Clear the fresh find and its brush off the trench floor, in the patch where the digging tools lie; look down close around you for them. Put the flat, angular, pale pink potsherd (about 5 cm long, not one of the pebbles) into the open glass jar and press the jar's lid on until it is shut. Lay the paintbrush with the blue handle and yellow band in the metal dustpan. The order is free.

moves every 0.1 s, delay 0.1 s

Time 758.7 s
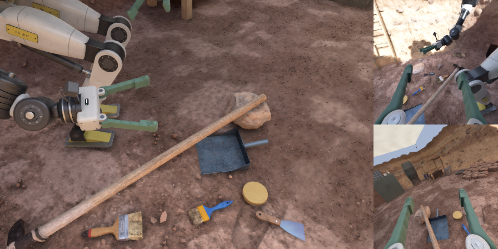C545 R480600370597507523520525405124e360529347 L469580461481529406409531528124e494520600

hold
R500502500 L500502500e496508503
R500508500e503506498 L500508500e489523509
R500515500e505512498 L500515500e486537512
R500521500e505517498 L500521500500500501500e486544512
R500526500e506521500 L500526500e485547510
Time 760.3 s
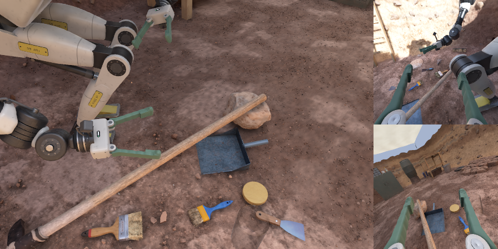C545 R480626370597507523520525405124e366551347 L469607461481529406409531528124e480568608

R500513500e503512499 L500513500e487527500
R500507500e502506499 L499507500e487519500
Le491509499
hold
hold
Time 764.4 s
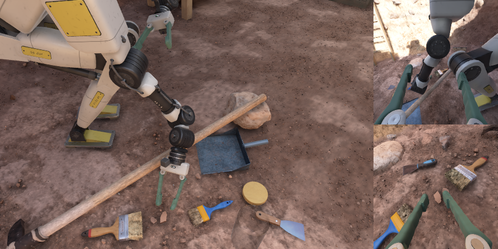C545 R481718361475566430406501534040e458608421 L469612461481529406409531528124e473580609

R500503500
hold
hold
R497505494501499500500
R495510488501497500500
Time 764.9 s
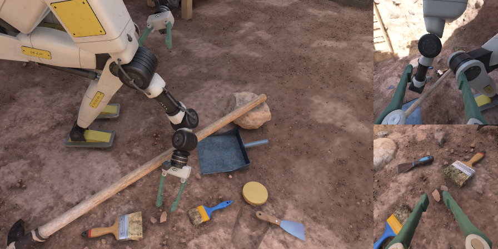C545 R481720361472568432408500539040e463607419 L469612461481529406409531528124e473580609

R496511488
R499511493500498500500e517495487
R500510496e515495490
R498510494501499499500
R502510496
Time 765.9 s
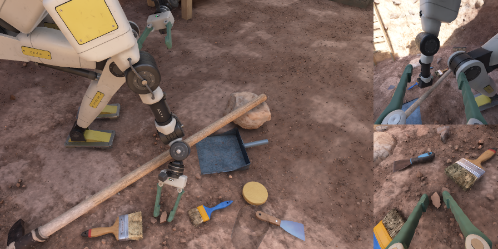C545 R478728355475568431406500535040e467606413 L469612461481529406409531528124e473580609

R500501500500500500490
R500501500500500500490
R500501500500500500463
hold
hold
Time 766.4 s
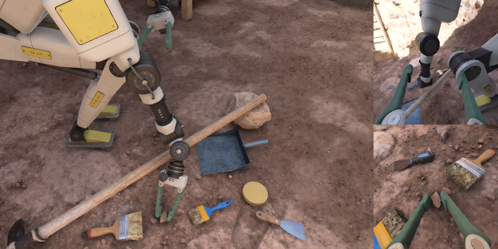C545 R479728355475568432406500535023e467606413 L469612461481529406409531528124e473580609

hold
hold
R503497504502499499500e486505500
R501490501501499500500e473509500
R497483496
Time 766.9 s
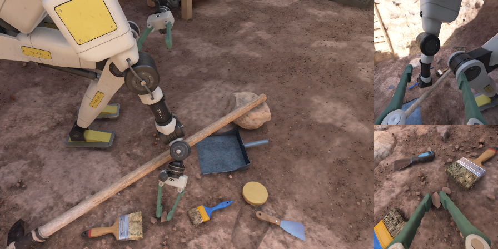C545 R479728356476570433406500534022e465607412 L469612461481529406409531528124e473580609

R499483496499498500500
R502482499500496500500
R504482499501495500500
R504482499502494499500
R504482499502494499500
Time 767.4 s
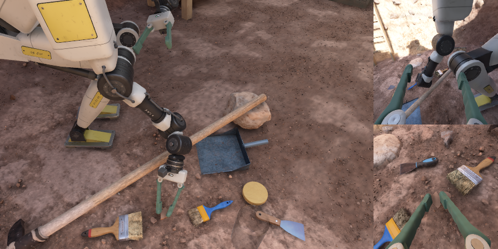C545 R479720355478570432405499531022e445612412 L469612461481529406409531528124e473580609

R509479497503492499500
R519473494504489499500
R525468493505486499500
R532467491506485499500
R538468489507484500500
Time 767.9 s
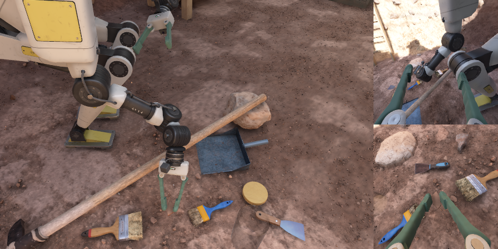C545 R487706353492576435401500512022e428613405 L469612461481529406409531528124e473580609

R541470489507483500500
R540473489507483500500e497497478
R540476489507484501500
R540478489507484501500
R540481489507483501500e503496479
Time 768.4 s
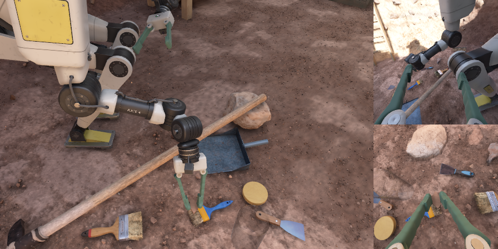C545 R506691347508583445401499484022e425612392 L469612461481529406409531528124e473580609

R539483490507483501500
R539484490507483502500
R540486490507484502500
R540489490507484503500e530500503
R540492490506483504500e534496495
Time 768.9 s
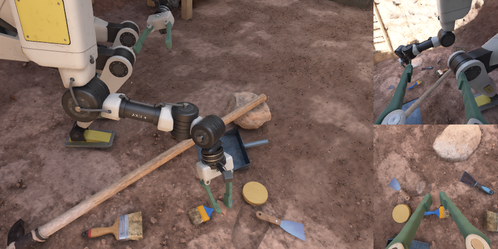C545 R530681340521590462412500452022e433611387 L469612461481529406409531528124e473580609

R540497489506483504500e539492490
R538502491506485503500e541490488
R530505493504488502500e534490489
R520506495503492502500e525491492
R510504498502496501500
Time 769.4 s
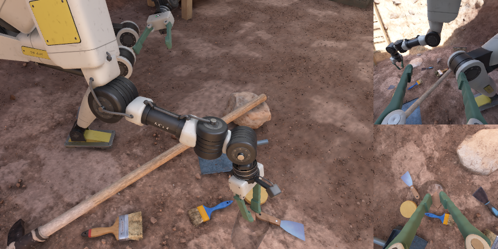C545 R550680334522595477429500429021e453606381 L469612461481529406409531528124e473580609

hold
hold
hold
R501510501499500500500
R503519501
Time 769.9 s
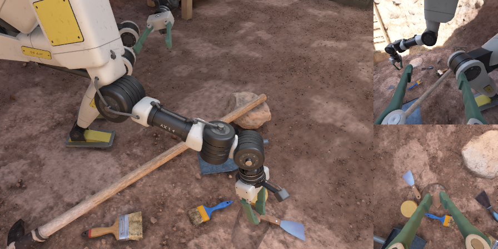C545 R553681334522595480432501427021e457605380 L469612461481529406409531528124e473580609

R504525500
R503528499
R503529498499500499500
R503529497
R503529498
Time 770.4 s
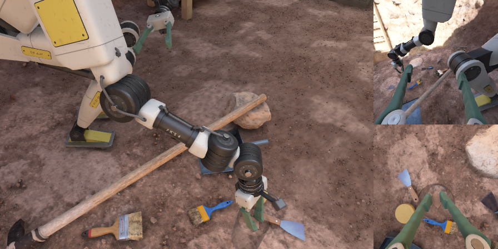C545 R554694334522595479432500427021e462603378 L469612461481529406409531528124e473580609

R503528498
R502524498
R502518498500500500511
R501510499
hold
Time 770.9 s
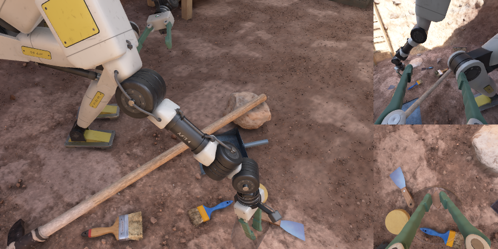C545 R556709332523595478432500427021e473597376 L469612461481529406409531528124e473580609

R500500500
hold
hold
hold
hold
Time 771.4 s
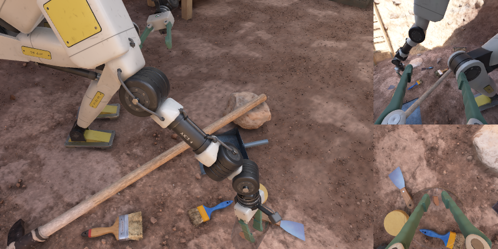C545 R556709332523595478432500427033e474596376 L469612461481529406409531528124e473580609

hold
hold
R499489501
R498476502
R497466503e469511492
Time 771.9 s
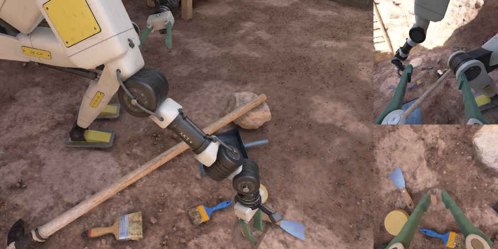C545 R556707332523595478432500427033e472598376 L469612461481529406409531528124e473580609

R497461504501500500500e471508491
R496460504
R496460504
R496468511500498500500
R497481521499495498540
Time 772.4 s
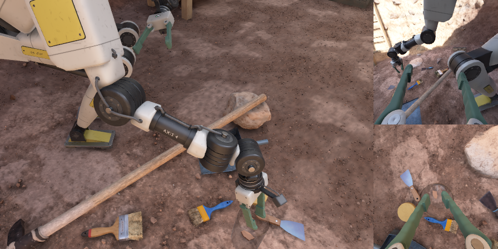C545 R554687335523595479432500427033e457603375 L469612461481529406409531528124e473580609

R498493535497491497540
R498500546497489496540e475509509
R498506553497487495540e476508509
R499511554497487495540e479505504
R502520550497486494540e486502499
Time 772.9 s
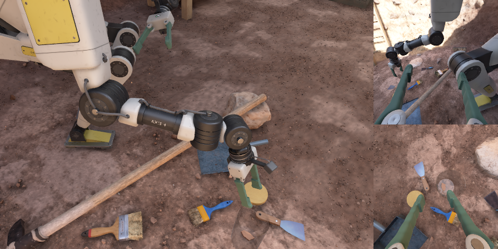C545 R553683355532592479445500417070e445607379 L469612461481529406409531528124e473580609

R504529544497485493540e493501499
R507538535498485493500e503501502
R510544526499486494500e512500506
R511546518499489495500e520500510
R510544513499492496500e525499514
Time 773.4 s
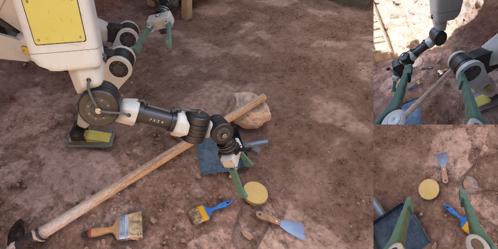C545 R557700376547587484469500405124e444608380 L469612461481529406409531528124e473580609

R508539510500494497500e527498516
R507531507500496498500
R504521504500497498500
R502509502
hold
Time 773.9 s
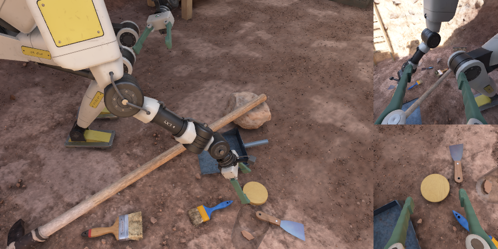C545 R561719381553584489479500402124e458607387 L469612461481529406409531528124e473580609

hold
hold
R502507499500500501500
R505513499
R505514500
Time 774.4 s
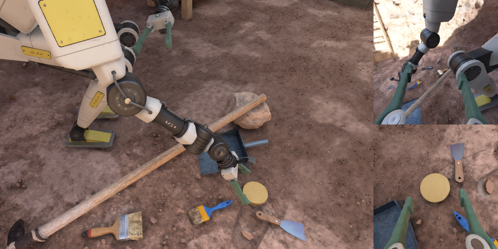C545 R561720381553584489480500402124e460606388 L469612461481529406409531528124e473580609

R503514500
R502513500
R501509500
R500504499
hold
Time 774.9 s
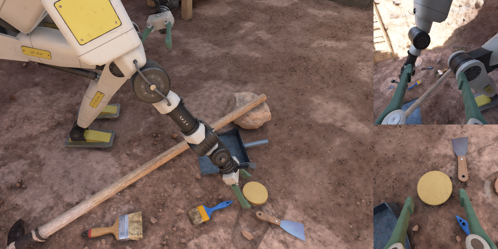C545 R563727381553584489480500402124e476601395 L469612461481529406409531528124e473580609

hold
R500500500500500500460
R500500500500500500460
R499500500500500500460
R500500500500500500463
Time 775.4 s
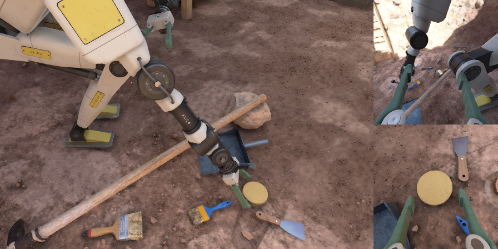C545 R563728381553584489480500402114e478600396 L469612461481529406409531528124e473580609

hold
hold
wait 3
R500500500500500500490
hold
hold
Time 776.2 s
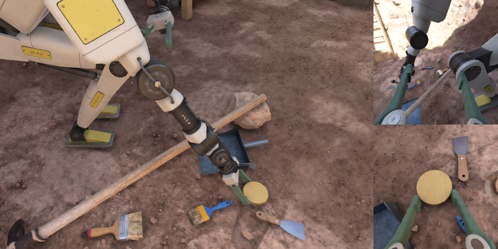C545 R563728381553584489480500402085e478600396 L469612461481529406409531528124e473580609

hold
hold
hold
R497497500
R494493501
R492491501
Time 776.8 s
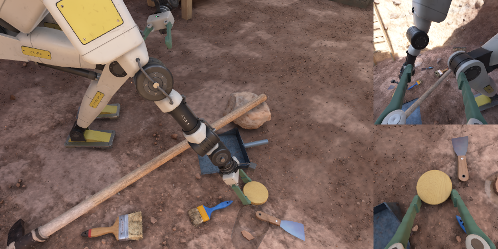C545 R563728381553584489480500402085e474601395 L469612461481529406409531528124e473580609

R492487502
R490482502
R490479502
R493481502e474505490
R496487501e484503495
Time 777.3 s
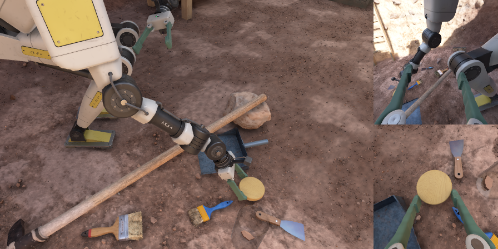C545 R557719382553584489480500402085e454607386 L469612461481529406409531528124e473580609

Re494501498
R500499500
hold
hold
R500489499
R500476499500501500500
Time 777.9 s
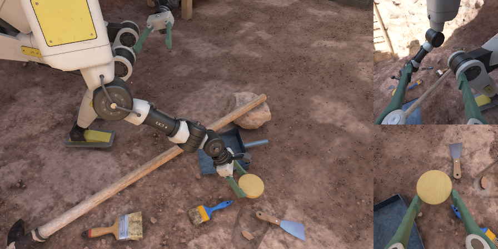C545 R556716383553584489480500402085e450608384 L469612461481529406409531528124e473580609

R500463495500502500500
R500455490500503500500e478499485
R498453482500505500500e479499486
R497456474500506500500e482497485
R496462466500508500500e485496485
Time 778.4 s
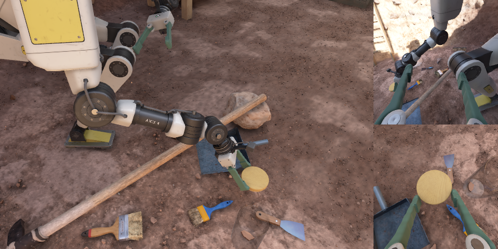C545 R556696378552584486475500403085e439607377 L469612461481529406409531528124e473580609

R494469458500510500500e488496486
R492477454500511500500e489496488
R489484451499511500500e490496490
R487495451499510500500e491496491
R486505455499509499500e493496492
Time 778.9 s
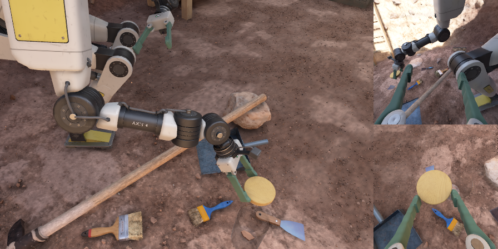C545 R552681358549584478460500409085e432605370 L469612461481529406409531528124e473580609

R489511466500506499500
R492512478500503500500
R495508489
R498502497499501500500
hold
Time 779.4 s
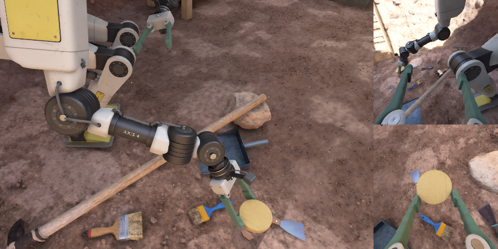C545 R546684339547584473449500414085e430604367 L469612461481529406409531528124e473580609

hold
R500503501
R501506501
R501508500
R500507500
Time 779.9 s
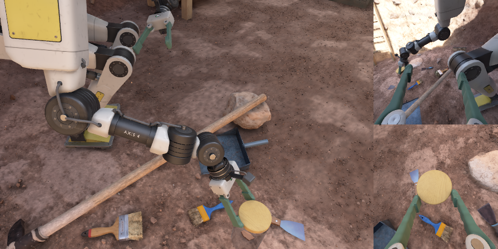C545 R546686340547584472449500414085e431604367 L469612461481529406409531528124e473580609

R499507500
R500506501
R500504501
R500501500
hold
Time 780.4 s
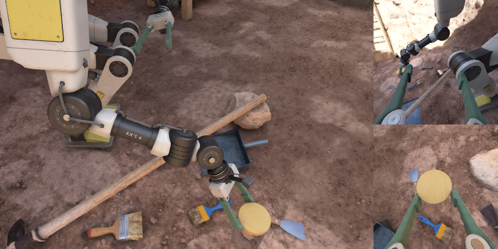C545 R546689340547584472449500414084e432604368 L469612461481529406409531528124e473580609

hold
R500501500500500500530
hold
hold
hold
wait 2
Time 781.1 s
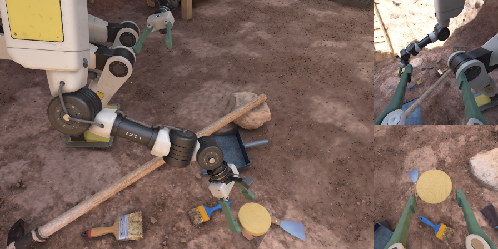C545 R546689340547584472449500414114e432604368 L469612461481529406409531528124e473580609

R503499498499500499500
R508498496498500496500
R513496494496500492500
R517495491494500489500e501502503
R516496490494500489500
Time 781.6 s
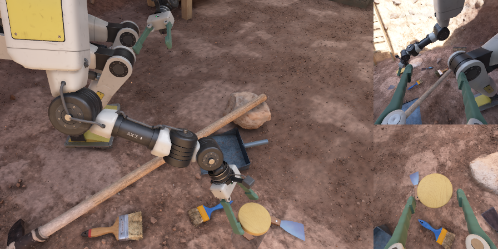C545 R549688338552580469449500414114e432604367 L469612461481529406409531528124e473580609

R513497493495500491500
R508497495497500495500
R503498498498500498500
hold
hold
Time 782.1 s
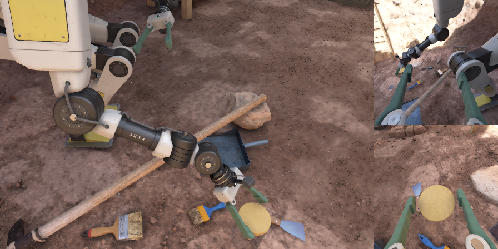C545 R555686335561570463449500414114e434604368 L469612461481529406409531528124e473580609

R500501500500500500460
R500501500500500500460
R500500500500500500460
R500499500500500500460
R500500500500500500460
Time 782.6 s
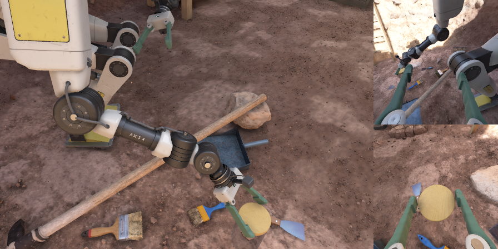C545 R555687335562570463449500414105e434605368 L469612461481529406409531528124e473580609

R500500500501500500490
R500500501501500500490
R500500500500500500490
hold
hold
hold
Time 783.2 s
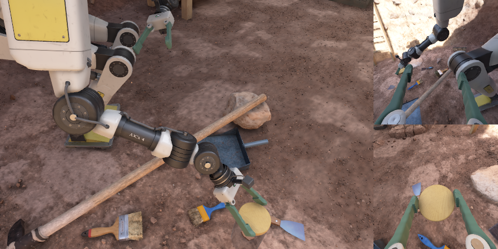C545 R554687335562570463449500414097e434604368 L469612461481529406409531528124e473580609

hold
R499504501
R498508502
R497511502
R496512503
R496513503
R496512503
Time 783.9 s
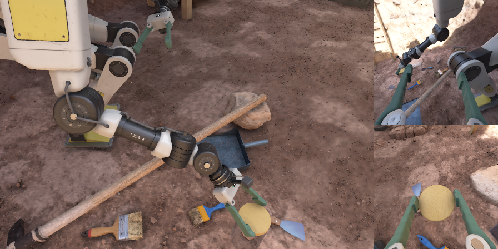C545 R554687334562569463449500414097e434605369 L468612461481529406409531528124e473580609

R498508502
R499504502
R500500501
R500496501
R500493501
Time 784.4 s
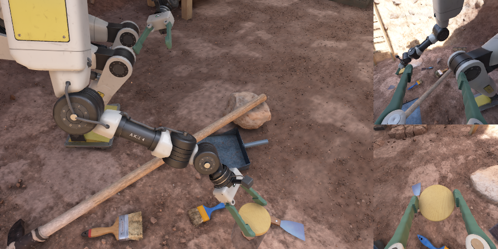C545 R554687335562569463449500414097e434604368 L469612461481529406409531528124e473580609

R501491499
R501494499
R500496500
hold
hold
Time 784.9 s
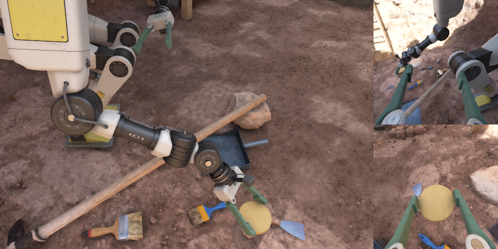C545 R555685335561570464449500414097e433604367 L469612461481529406409531528124e473580609

hold
R500501500
R500503500
R500505500
R500505500500500500527
R500503500
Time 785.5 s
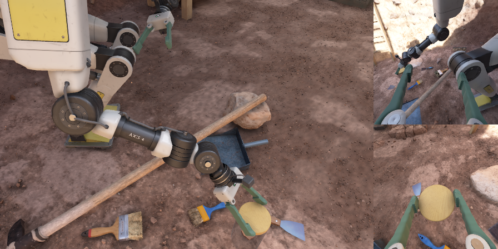C545 R555686335562570463449500414097e434604368 L469612461481529406409531528124e473580609

hold
hold
hold
hold
hold
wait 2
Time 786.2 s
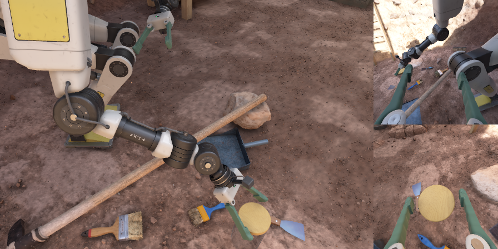C545 R555687335562570463449500414124e434604368 L469612461481529406409531528124e473580609

R497490502e492500501
R494480504500499500500
R492479505500496500500
R491483506500491500500
R485492508500487501500
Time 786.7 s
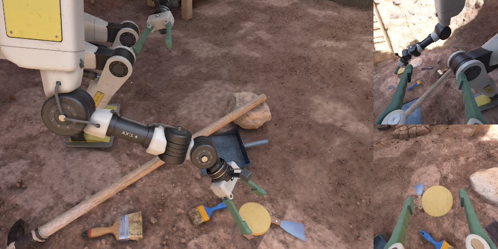C545 R552680337563570466453500412124e429603366 L469612461481529406409531528124e473580609

R479502511501484501460
R475512514501482501460e477488483
R472518515501482501460e480489486
R469524515501482501460e483489487
R468528515500482501471e488490488
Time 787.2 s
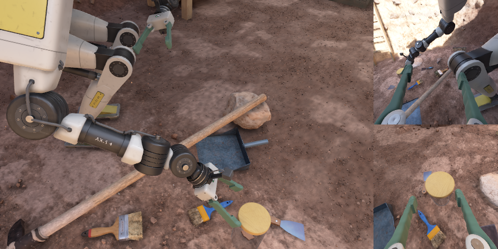C545 R539684344569571487482500402099e416597357 L469612461481529406409531528124e473580609

R467532516500482502500e493492491
R467535516500482502500e498495493
R469537516500482502500e504498496
R470539515500483502500
R474539514500483501500
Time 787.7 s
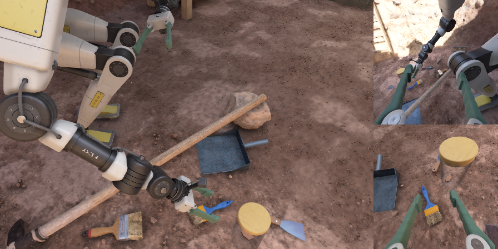C545 R522703353567574510516499401077e413594353 L469612461481529406409531528124e473580609

R478539513500484501500e529503499
R485532509500487502500e531502498
R491523505500491502500e526502501
R496512503500496501500e515501501
hold
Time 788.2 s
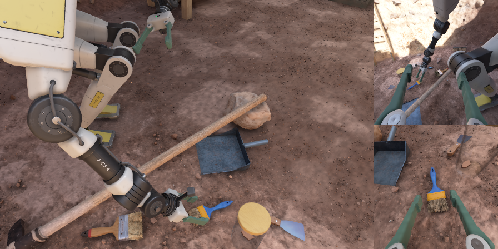C545 R513720358562574525538500408077e426596353 L469612461481529406409531528124e473580609

hold
hold
R507505503
R513509507
R513513508500500501500
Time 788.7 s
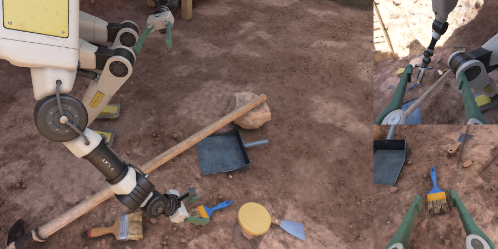C545 R515721359562575525538500408077e429596354 L469612461481529406409531528124e473580609

R510514506
R507514503
R503512502
R501507500
hold
